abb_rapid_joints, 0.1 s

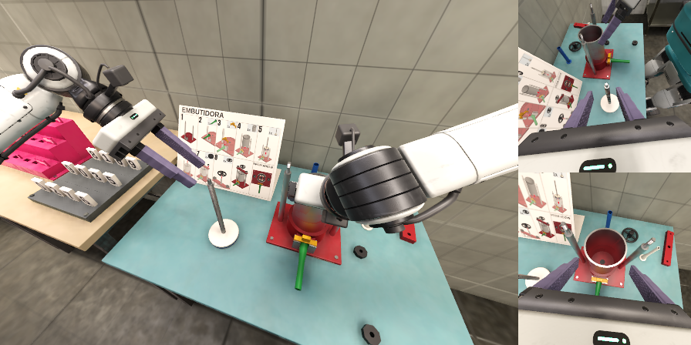R joints 124 29 -114 137 -105 82 122, 409 -138 228, 55 -14 -82, -25 -97 0, 122. L joints 73 56 -53 102 -66 87 -45, 444 162 288, -2 -63 -78, -100 3 0, 55. Torso joints 347. Base. Camera 153 3 562, 73 2 -68, 3 -100 0
T_ROB_R: MoveAbsJ [123.8,29.4,-114.0,137.3,-105.2,81.7,122.0], vmax, fine, tool0;
T_ROB_R: g_MoveTo 122.2;
T_ROB_L: MoveAbsJ [73.1,56.3,-53.0,101.9,-66.1,87.3,-44.6], vmax, fine, tool0;
T_ROB_L: g_MoveTo 55.4;
Set_torso [347.4];
Set_base [0.0,0.0,0.0];

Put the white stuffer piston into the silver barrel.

T_ROB_R: MoveAbsJ [129.1,38.1,-109.8,138.7,-96.7,80.8,109.3], vmax, fine, tool0;
T_ROB_L: MoveAbsJ [73.6,55.8,-54.5,104.9,-68.7,87.0,-41.0], vmax, fine, tool0;
Set_base [0.1,0.0,0.0];
